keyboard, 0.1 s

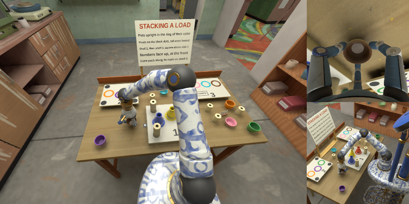R -149 690 436, -1 100 1, -58 -1 81, 61, tips 0 -38 146, 34 19 146, -34 19 146. Base. Head -6 49. Camera 737, 0 75 66, 100 0 0

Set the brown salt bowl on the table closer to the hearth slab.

> d1 f6 x15
